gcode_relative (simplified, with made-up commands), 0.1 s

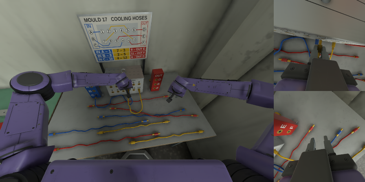R 514 -271 998, 33 -21 -92, -53 -85 0, 31. L 585 68 982, 43 -10 -90, 13 -98 17, 15. Base. Head 0 52. Camera 126 0 1538, 62 0 -79, 0 -100 0

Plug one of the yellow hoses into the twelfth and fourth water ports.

T2 G91 G1 X3.6 Y0.3 Z0.2 A0.0 B0.0 C0.0 S0.3
